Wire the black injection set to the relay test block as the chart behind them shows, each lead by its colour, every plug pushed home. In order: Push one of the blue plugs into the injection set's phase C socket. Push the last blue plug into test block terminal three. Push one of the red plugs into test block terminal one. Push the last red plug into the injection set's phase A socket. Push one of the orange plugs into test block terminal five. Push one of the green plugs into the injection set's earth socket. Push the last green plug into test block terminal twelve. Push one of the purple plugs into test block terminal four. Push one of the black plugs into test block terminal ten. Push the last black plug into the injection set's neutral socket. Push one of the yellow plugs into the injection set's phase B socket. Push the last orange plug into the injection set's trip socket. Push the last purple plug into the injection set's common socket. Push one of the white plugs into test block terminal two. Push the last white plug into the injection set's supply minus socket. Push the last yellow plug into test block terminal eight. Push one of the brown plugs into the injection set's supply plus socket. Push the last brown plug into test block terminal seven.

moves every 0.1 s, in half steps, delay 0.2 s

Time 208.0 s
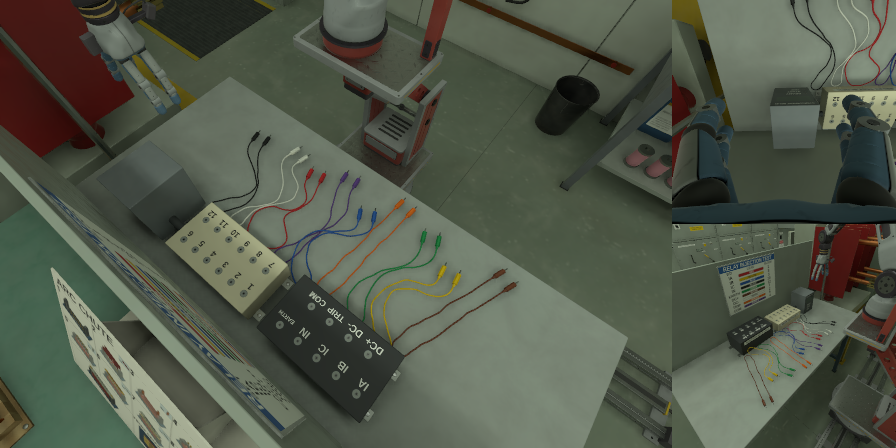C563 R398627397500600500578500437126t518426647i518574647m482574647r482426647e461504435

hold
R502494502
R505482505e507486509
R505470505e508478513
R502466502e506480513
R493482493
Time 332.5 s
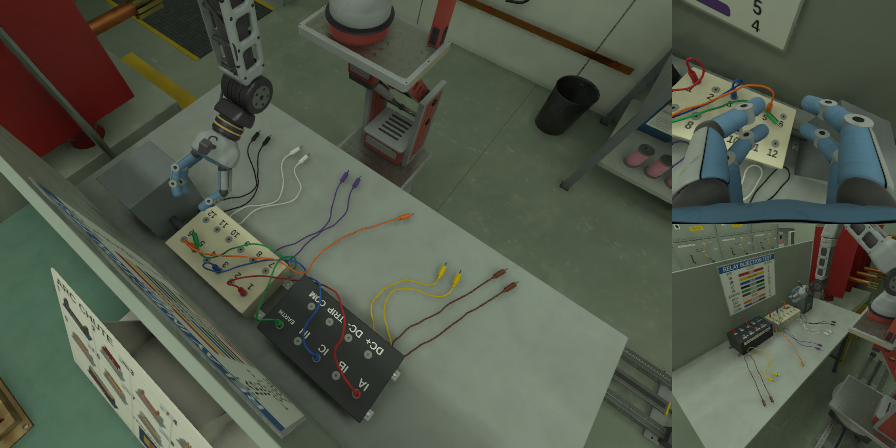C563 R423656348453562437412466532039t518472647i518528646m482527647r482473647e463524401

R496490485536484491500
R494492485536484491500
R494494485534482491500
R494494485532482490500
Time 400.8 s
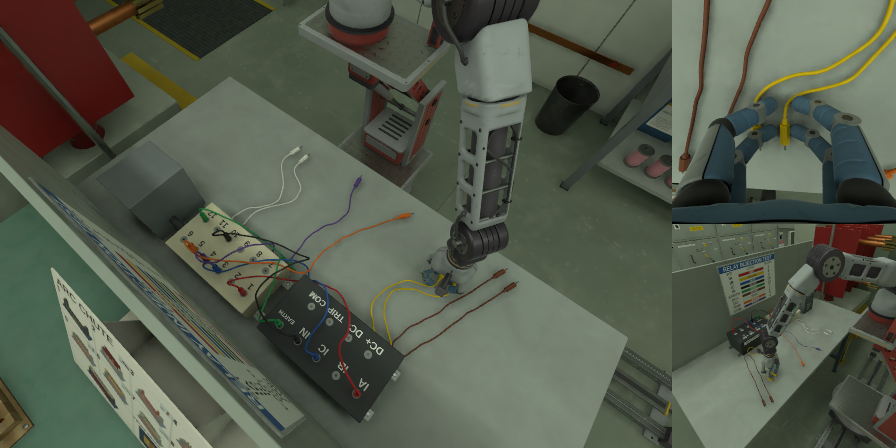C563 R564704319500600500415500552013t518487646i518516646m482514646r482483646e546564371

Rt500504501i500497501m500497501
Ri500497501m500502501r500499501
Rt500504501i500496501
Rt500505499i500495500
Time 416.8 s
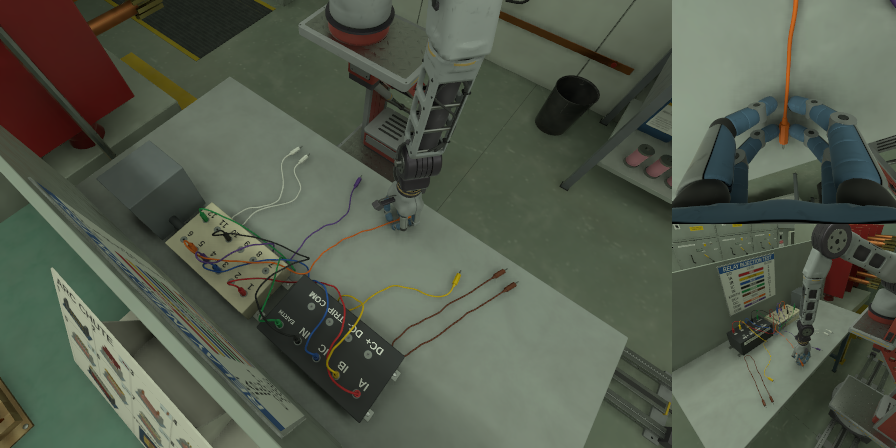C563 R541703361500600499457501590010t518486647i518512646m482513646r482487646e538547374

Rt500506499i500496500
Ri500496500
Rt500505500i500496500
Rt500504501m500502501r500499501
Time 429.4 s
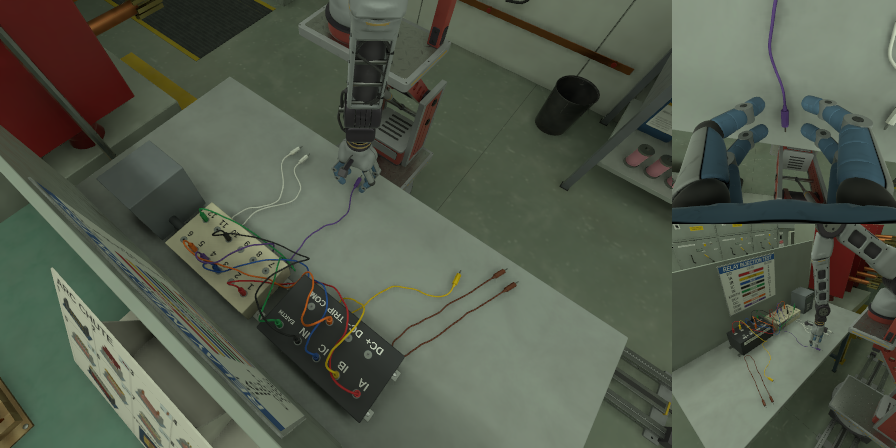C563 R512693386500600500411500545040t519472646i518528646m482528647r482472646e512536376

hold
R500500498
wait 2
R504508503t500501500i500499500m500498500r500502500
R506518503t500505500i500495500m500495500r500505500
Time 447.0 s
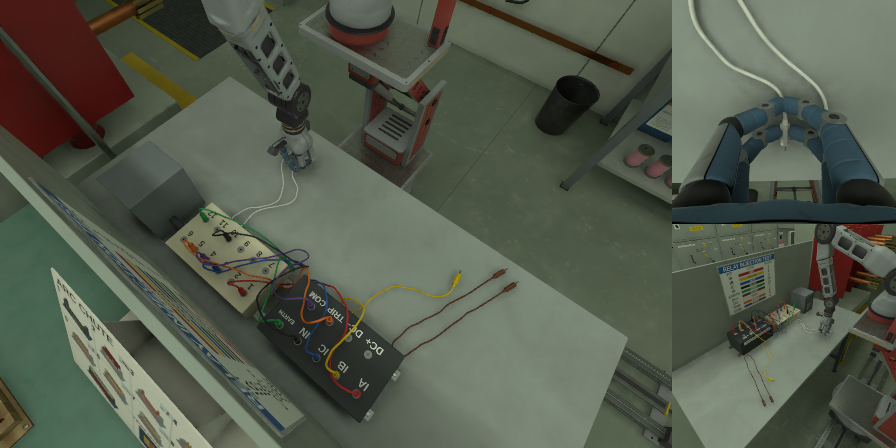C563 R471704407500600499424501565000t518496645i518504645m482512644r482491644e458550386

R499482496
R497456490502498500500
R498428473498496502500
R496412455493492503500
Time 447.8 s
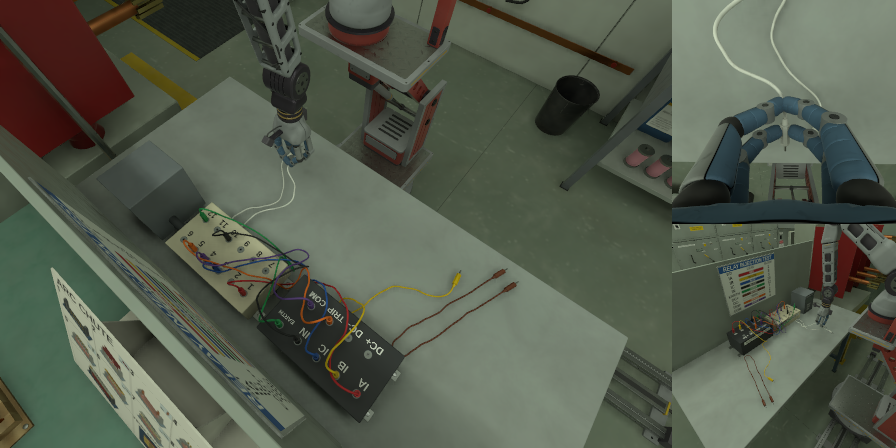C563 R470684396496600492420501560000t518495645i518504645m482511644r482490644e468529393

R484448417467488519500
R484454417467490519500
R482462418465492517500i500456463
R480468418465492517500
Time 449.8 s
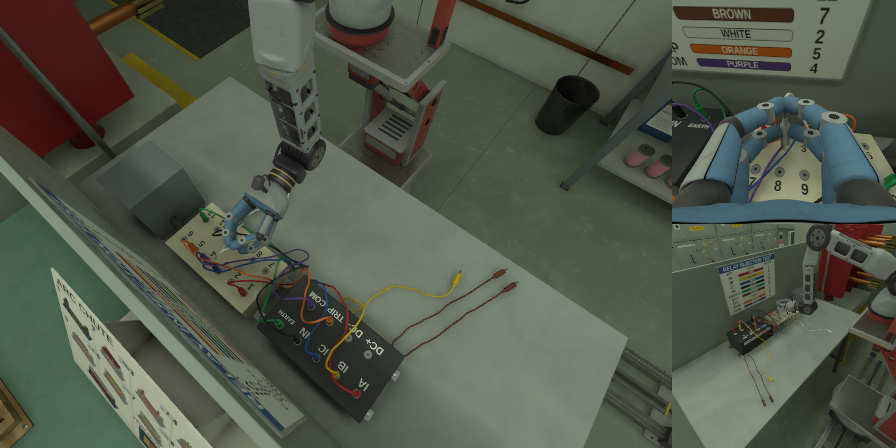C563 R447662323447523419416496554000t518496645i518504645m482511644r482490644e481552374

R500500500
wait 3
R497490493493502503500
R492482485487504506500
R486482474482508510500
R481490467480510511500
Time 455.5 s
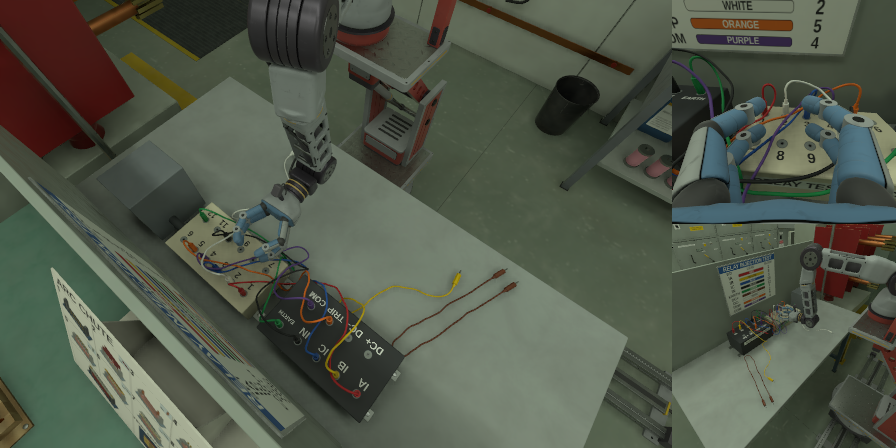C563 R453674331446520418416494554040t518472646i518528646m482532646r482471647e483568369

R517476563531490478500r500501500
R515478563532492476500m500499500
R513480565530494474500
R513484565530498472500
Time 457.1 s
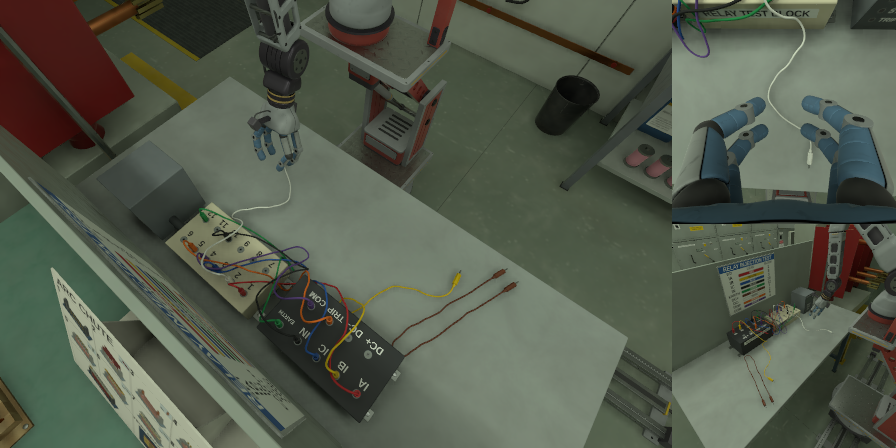C563 R461672389484595474420503560040t518472646i518528646m482528646r482472647e470518401

R505556590527520480500
R504566581525518479500
R503568561516514486500
R502562541507510493500
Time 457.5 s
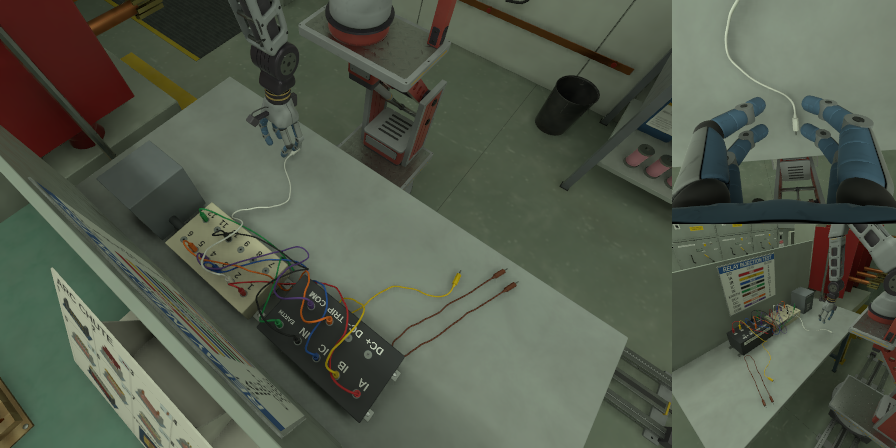C563 R463684410497600497431501572040t518472646i518528646m482528646r482472647e456527402

R501546520502506498500
R499530508
R500516500
hold
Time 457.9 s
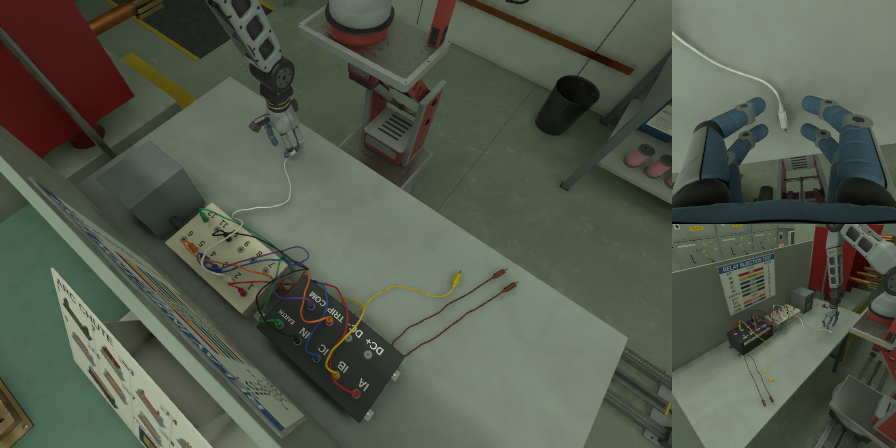C563 R463694416500600500434500576040t518472646i518528646m482528646r482472647e448539400

hold
R500500500
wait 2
R504504499500492500500t500501500i500499500m500499500r500502500
R508508497500484500500t500504500i500496500m500495500r500506500
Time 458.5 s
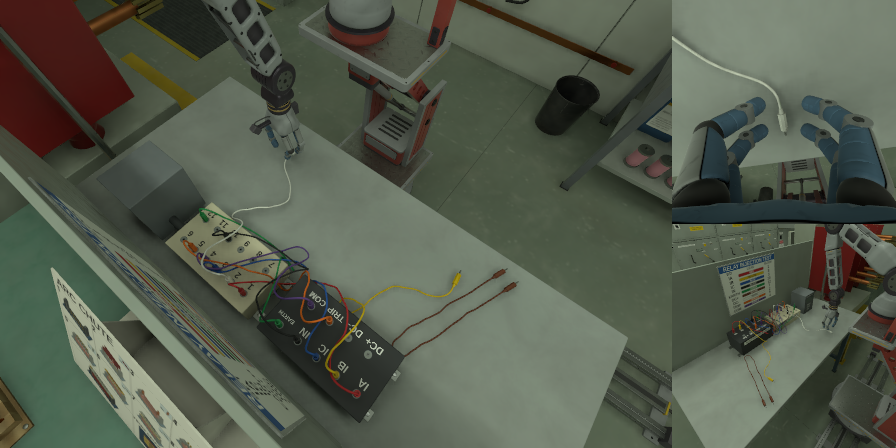C563 R463695416500600500434500576040t518472646i518528646m482528646r482472647e448540399

R511512496500480500500
R508512497500482500500t500504500i500496500m500495500r500506500
R504518499t500504500i500496500m500495500r500504500
R502522500500496500500t500504500i500496500m500496500
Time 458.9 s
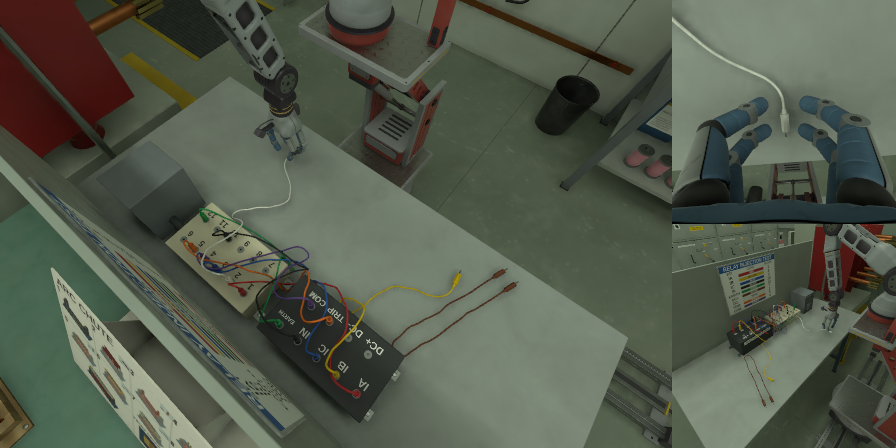C563 R465697415500600500426500567032t518476646i518524646m482524646r482478647e449543397

R500526500t501500500i500499500m500499500r500502499
R502526500t500507498i500488497m500488497r500513496
R500524500t500500501i500499500m500499500r500501500
R500520500t500503500i500496499m500496499r500504499
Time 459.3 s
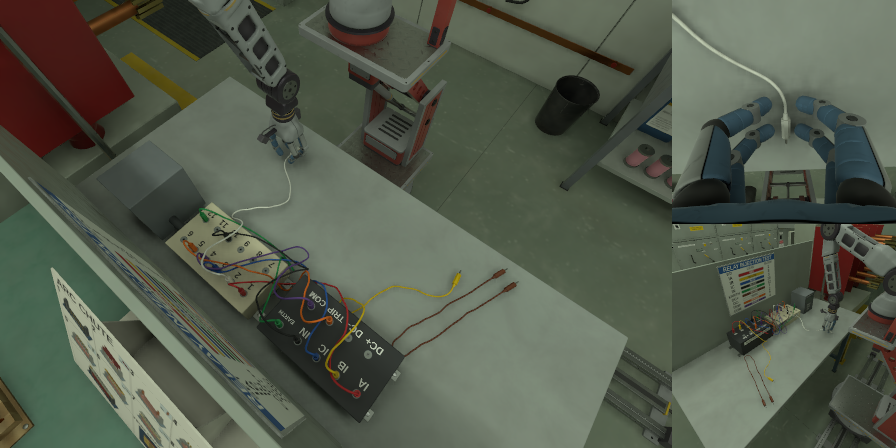C563 R465702415500600500425500566023t519480646i518519646m482518646r482483646e447548395

R498518500t500498502i500503502m500505502r500494502
R500524500i500503502m500505502r500494502
R500526500t500497502i500504502m500506502r500493502
Rm500507503r500492503
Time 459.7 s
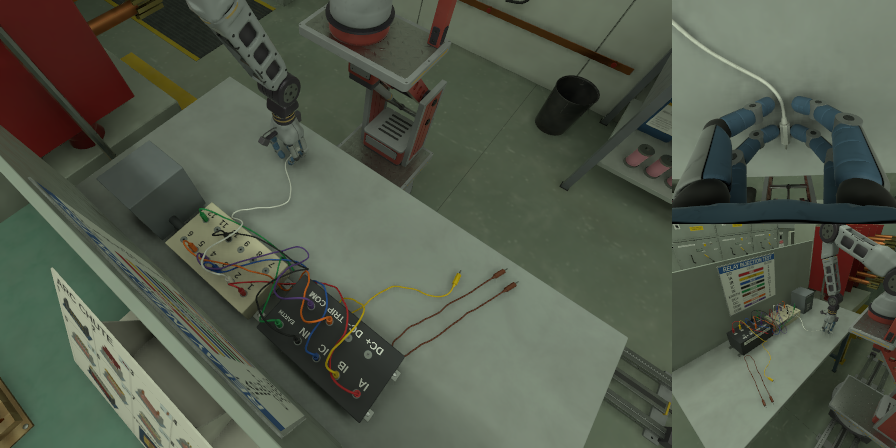C563 R465703415500600499424501565018t518483645i518516645m482515645r482486645e447550395

Ri500505503r500491503
Rt500496502i500506503m500508503r500490503
Rt500498502i500503503m500505503r500495503
Rt500502501i500499502m500500502r500500502
Ri500498502m500499502r500501502
Rt500503501r500502501
Ri500497501m500498501r500503501
Rt500504501m500497501
Rt500504500i500496501r500503501
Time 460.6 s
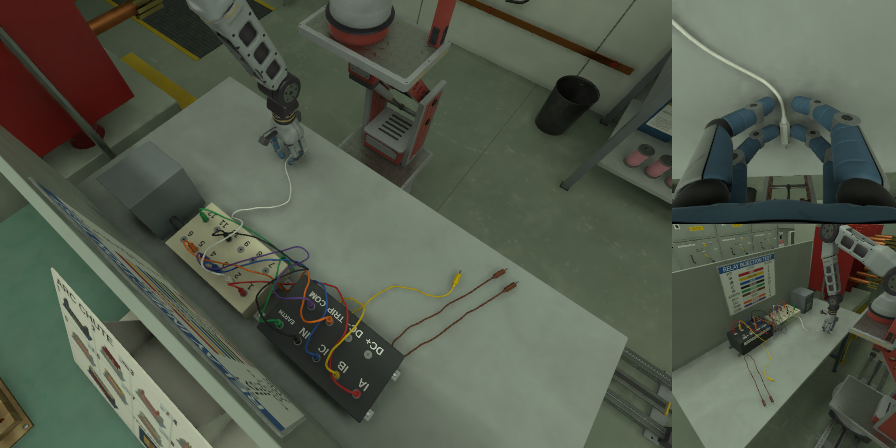C563 R465703415500600499425501566017t518483646i518516646m482515646r482486646e447550395

R498528500t500504500i500496501m500497501r500503501
Rt500505500i500496501m500502501r500499501
Ri500496501
Rt500504501i500496501
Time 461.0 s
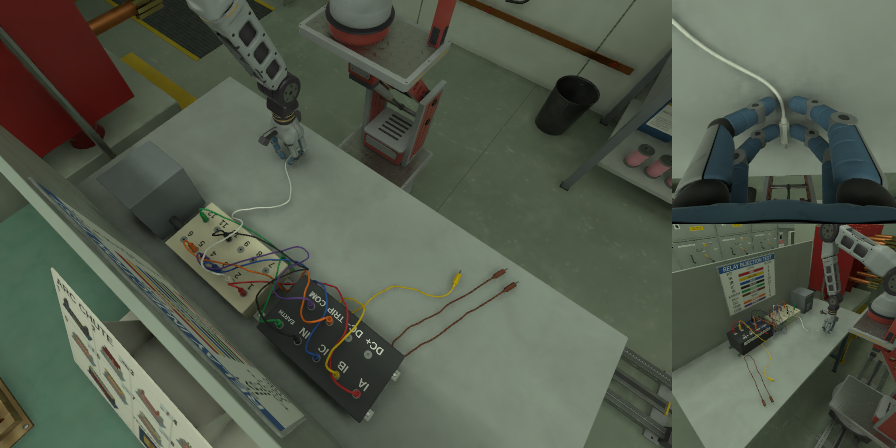C563 R465703415501600499425501566011t518486646i518513646m482514646r482487646e447550395

Ri500496501
Rt500504500i500496501
Rt500505500i500496501
Ri500496500
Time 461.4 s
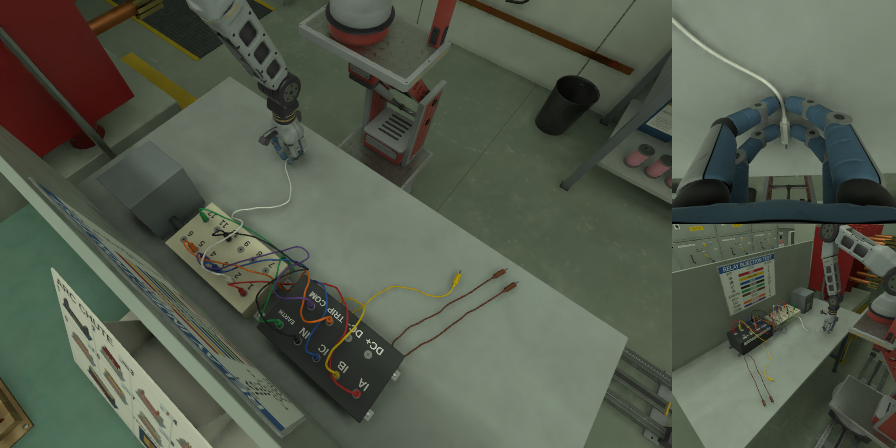C563 R465703415500600499424501565005t518487647i518508646m482515646r482488646e447550395

Ri500496500
Rt500505500i500496500
Ri500496500
Ri500495500
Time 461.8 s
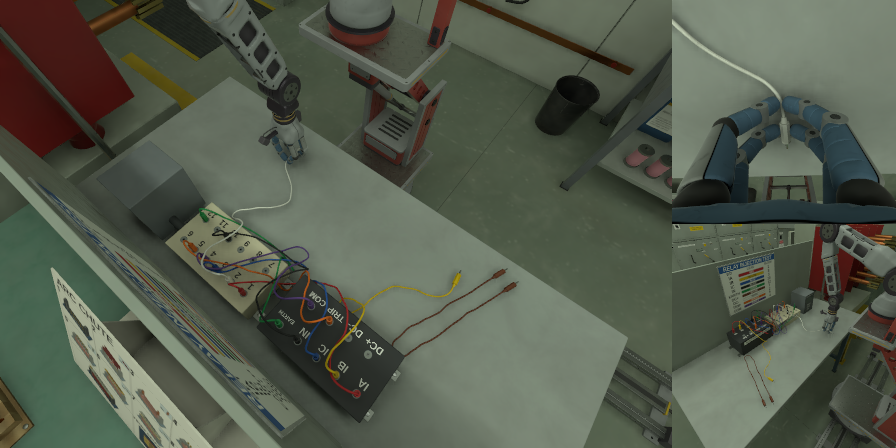C563 R465703415500600499424501565001t518488647i518506646m482515646r482488646e447550395

Rt500505500
Ri500495500
Rt500506500
hold
Ri500499500
Rt500507499
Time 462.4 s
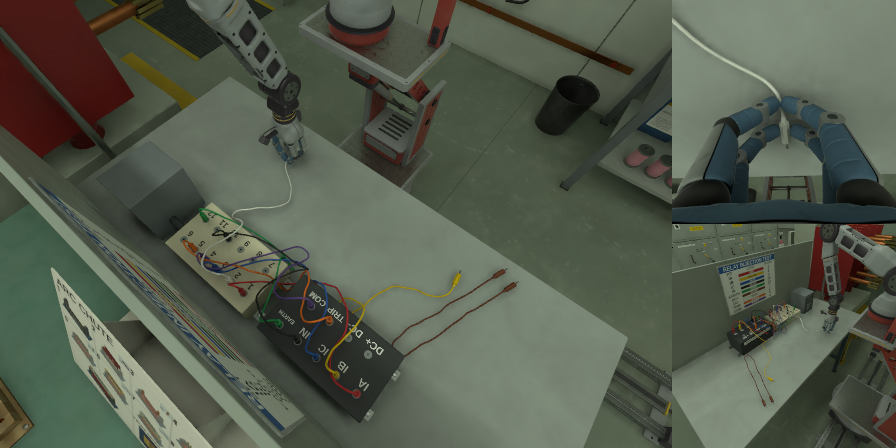C563 R465703415500600498424502565000t518489647i518504647m482515646r482487646e446550395

hold
hold
Rt500507499
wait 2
Rt500503499i500498499m500500501r500501500
Rt500516492i500480489m500482492r500519491
Rt500528483i500464474m500465479r500536478
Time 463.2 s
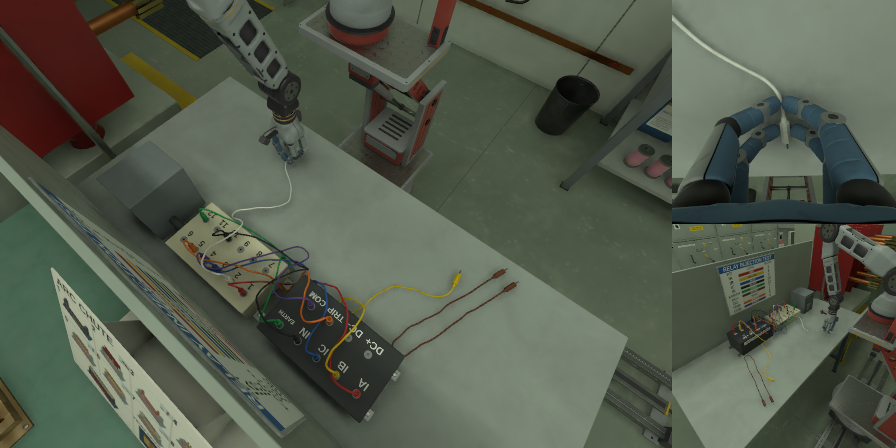C563 R465703415500600498424502565000t518489647i518505647m482515646r482487646e446550395

Rt500536476i500455461m500456468r500544466
R498524500i500457463r500542468
R498514500t500531479m500458470
R500500498i500458464
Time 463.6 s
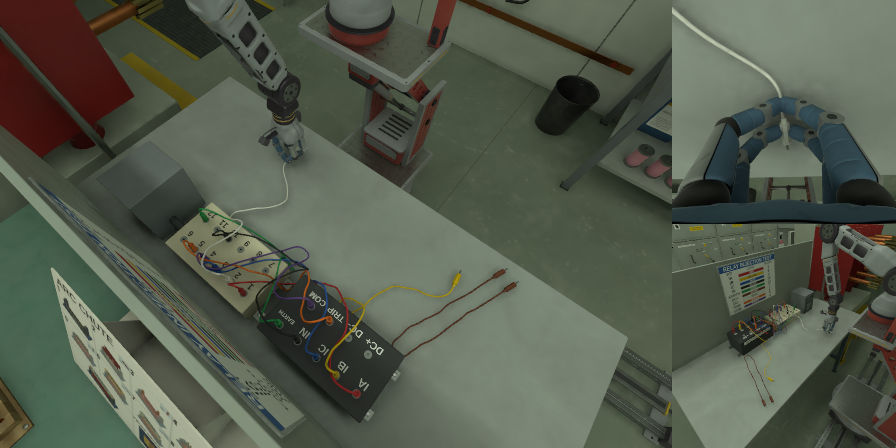C563 R465704415501600499424501565000t518494644i518501645m482512644r482491644e447550395

R505480491502496500500
R511456481502492500500i500458463
R522434461500484502500
R532424444498478502500
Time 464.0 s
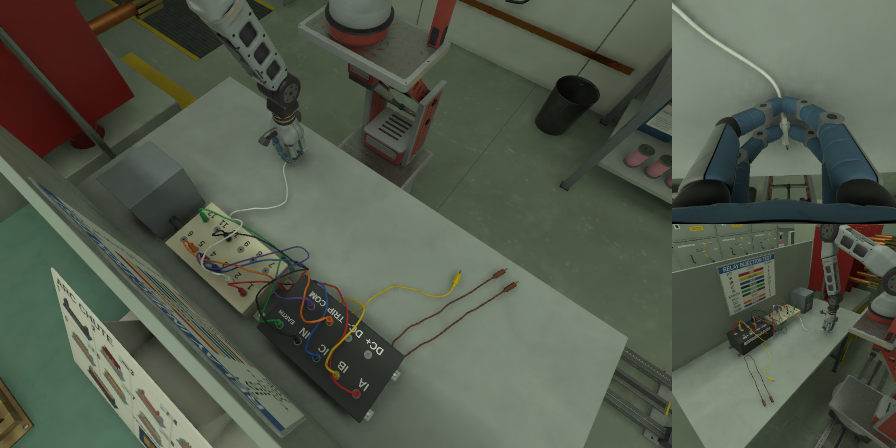C563 R466701414500600500423500564000t518494644i518502645m482512644r482491644e451545394

R540424431493474505500
R543430425487472508500
R546438420484472510500
R546444418483472508500
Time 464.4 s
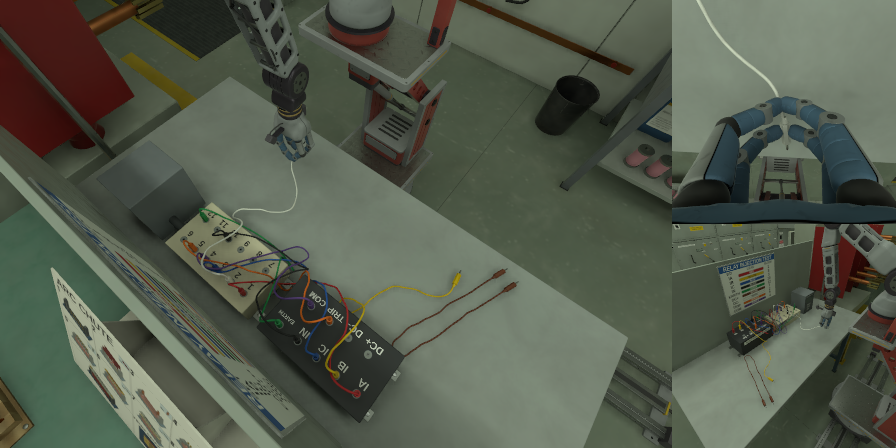C563 R473686402497600496414500551000t518494644i518502645m482512644r482491644e470527393

R545450414481474507500
R545452414477476507500
R545456412475478506500
R543458411475480506500
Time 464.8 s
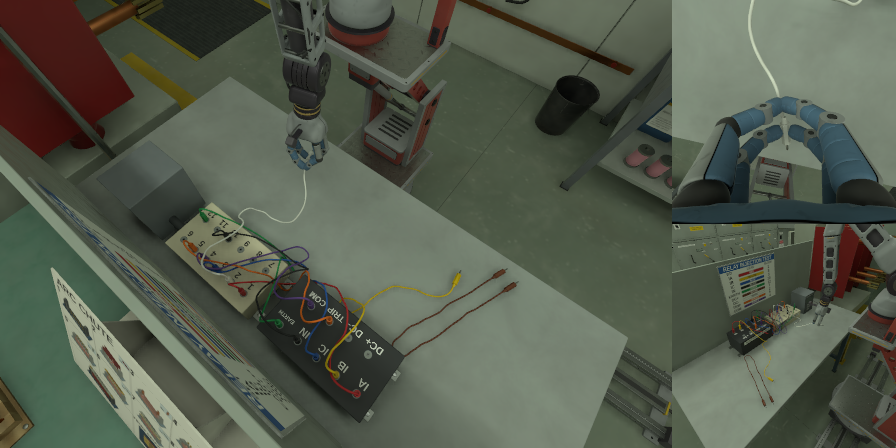C563 R482674384493598482406499533000t518494644i518502645m482512644r482491644e488517394

R542460407475482506500
R542462407473484506500
R540466405471484506500
R540468405471486504500
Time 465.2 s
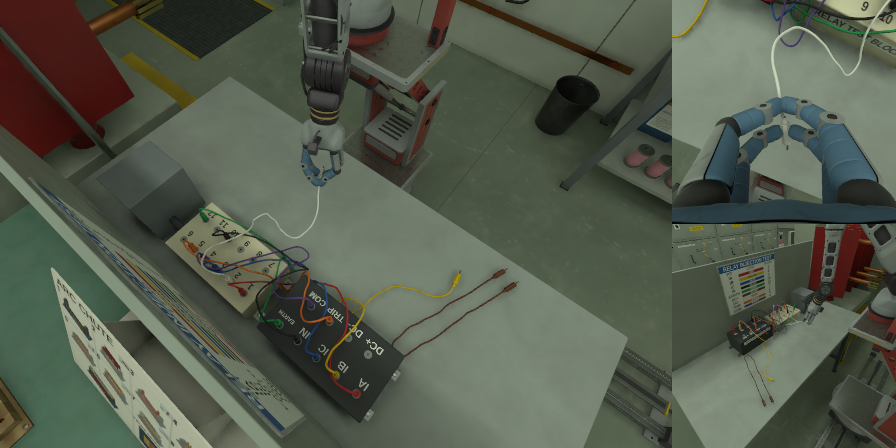C563 R491665365492593464402500520000t518494644i518502645m482512644r482491644e499512396

R538470405469488504500
R537472402467488503500
R533474400465490503500
R531476401465490503500
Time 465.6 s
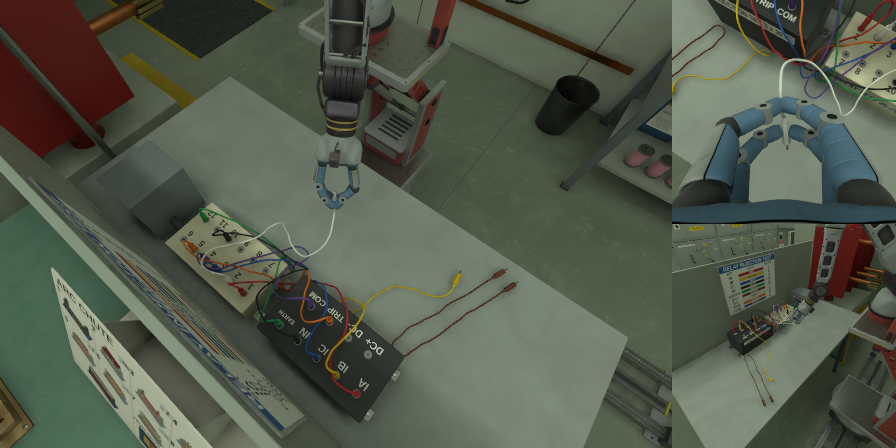C563 R500658345494583445401500510000t518494644i518502645m482512644r482491644e506513394

R528480405465494507500
R526486407464498509500
R522490416465504515500
R515492423467510519500
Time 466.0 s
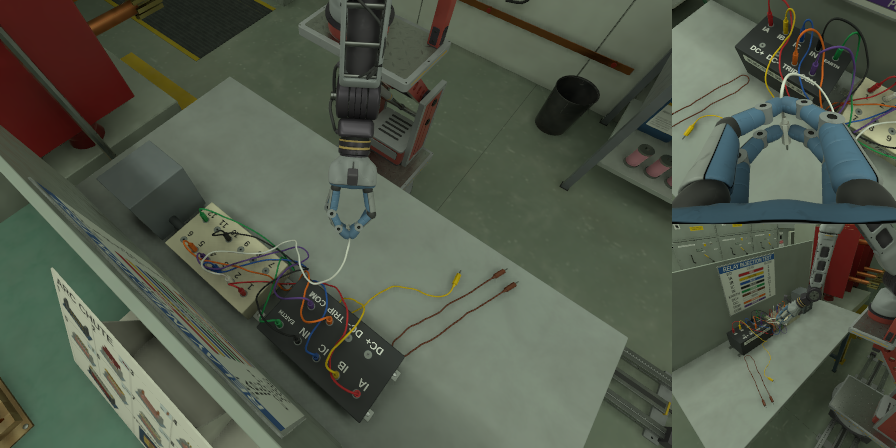C563 R506654326495569428400499505000t518494644i518502645m482512644r482491644e510517390

R512496443473512516500
R504500472
hold
hold
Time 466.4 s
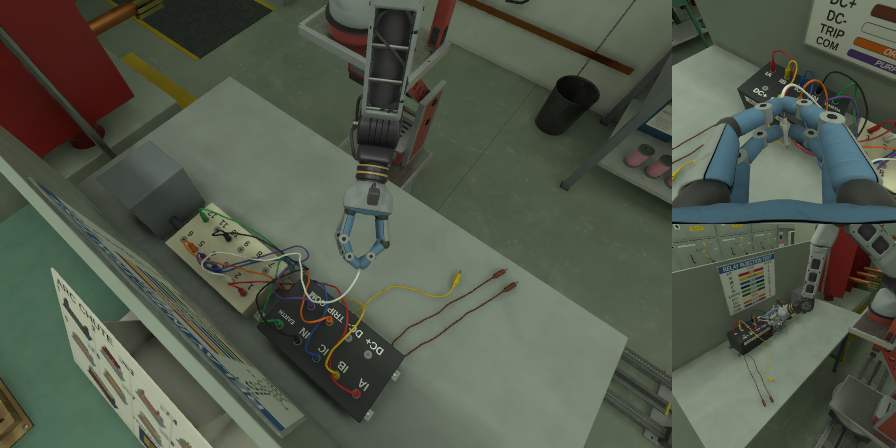C563 R510651309484550415401489512000t518494644i518502645m482512644r482491644e519527382

hold
R500500500
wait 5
R500500498
R501498492493504503500
R504494484487508506500
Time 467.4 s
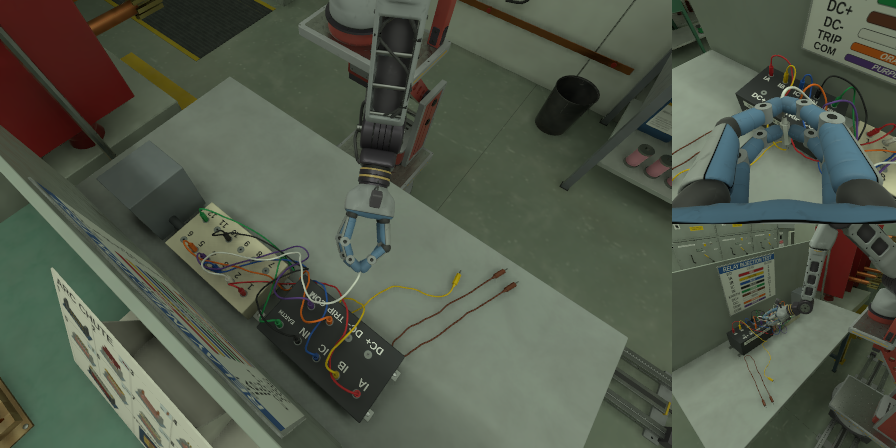C563 R509651309484549415401489513000t518494644i518502645m482512644r482491644e519528382

R509490469480512509500
R508486457474516510500
R507490451474520510500
R505490450473522508500
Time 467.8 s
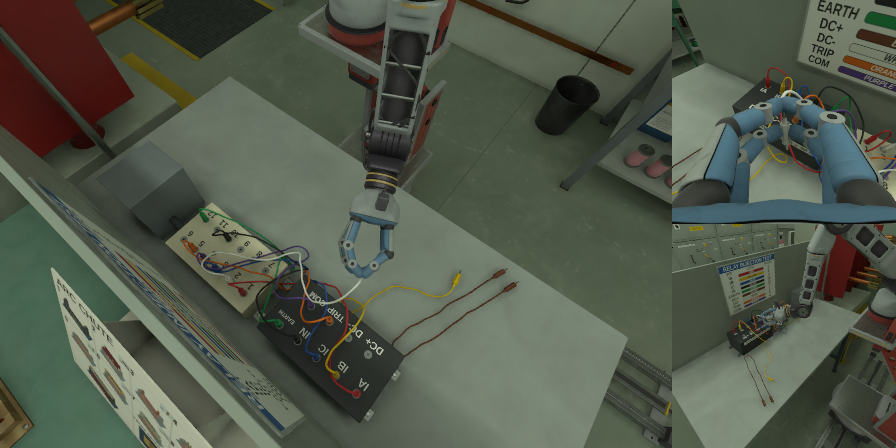C563 R511649303474537411403486522000t518494644i518502645m482512644r482491644e524533379

R503494450473522506500
R501500452475522504500
R496508455475524502500
R494516457476524500500
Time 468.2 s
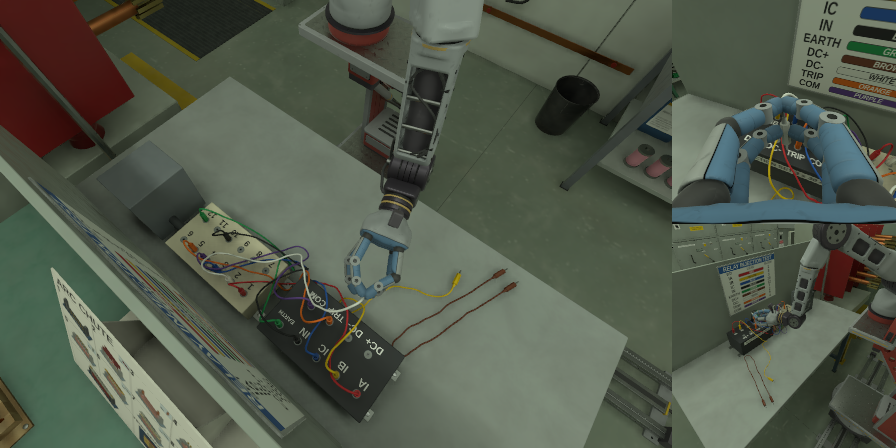C563 R511647294461521410408487537000t518494644i518502645m482512644r482491644e530541375

R492530460476524500500
R489542464478524499500
R492552473482522497500
R491550480486516498500
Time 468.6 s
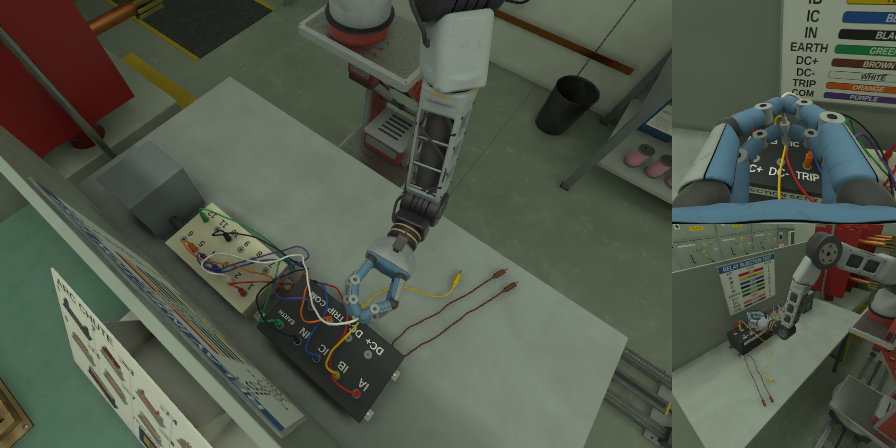C563 R509653284444504418417495556000t518494644i518502645m482512644r482491644e537561369

R494542489492508499500
R495530493
R498518498
R498510500
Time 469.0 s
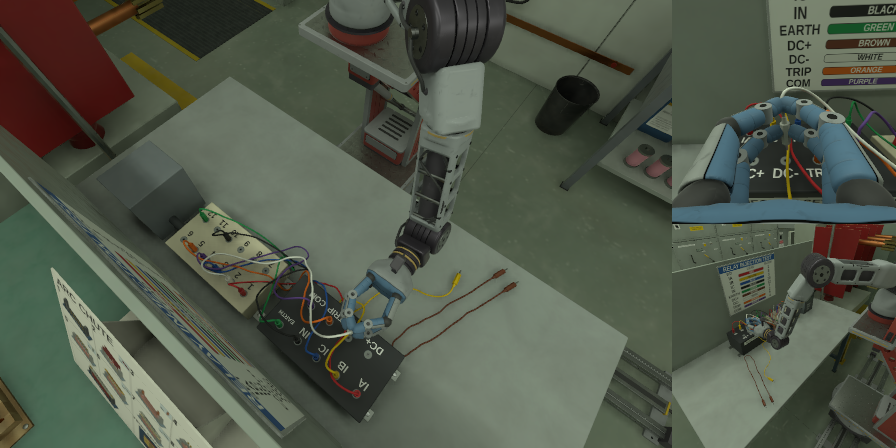C563 R507661281437500422422500563000t518494644i518502645m482512644r482491644e538574366

R500504500
hold
hold
hold
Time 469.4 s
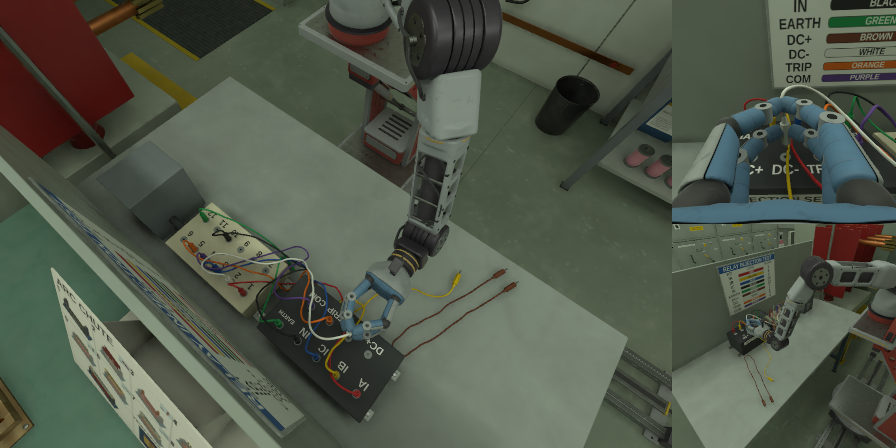C563 R507663281438500422422500562000t518494644i518502645m482512644r482491644e538575366

hold
R503516492
R506528489
R498526500
R488510514
R481502521
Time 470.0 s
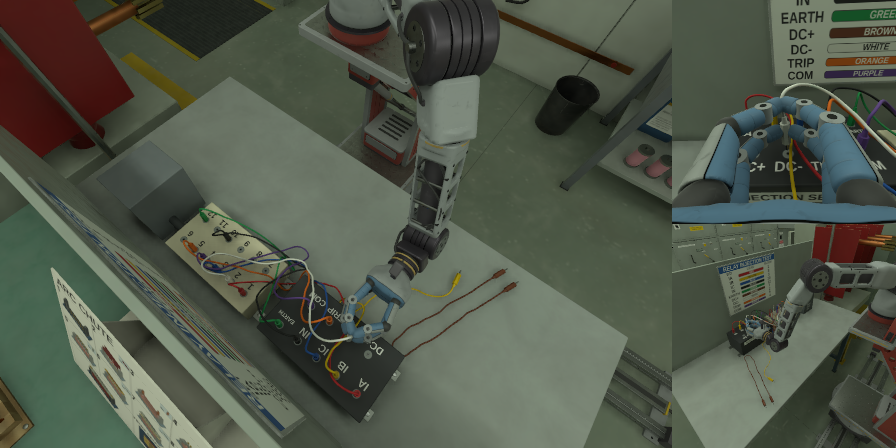C563 R508666280438500422422500562000t518494644i518502645m482512644r482491644e538580366

R481500519
hold
R498498500
R507496491
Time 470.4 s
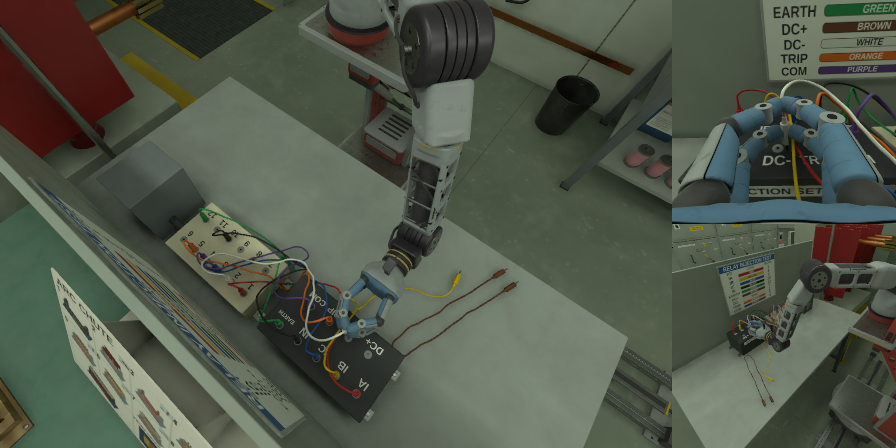C563 R504667284438500422422500562000t518494644i518502645m482512644r482491644e536578366

R512496488
R514496486
R512496488
R509498491
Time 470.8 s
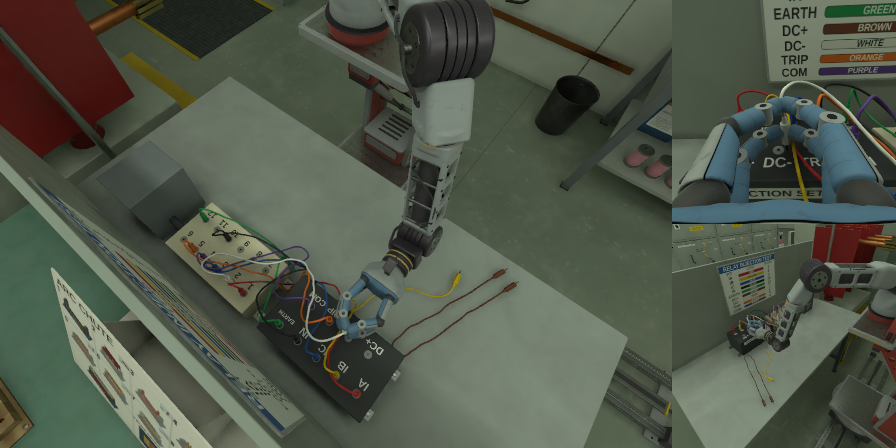C563 R506666282438500422422500562000t518494644i518502645m482512644r482491644e537579366

hold
R502500498
hold
hold
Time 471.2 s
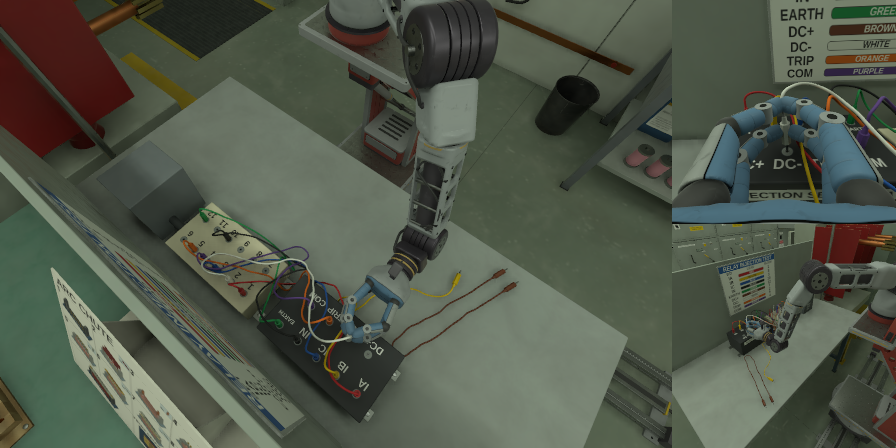C563 R507666280438500422422500562000t518494644i518502645m482512644r482491644e538579366

hold
R498502502498500498500
R496506501495500493500
R496508501493500491500
R498510500
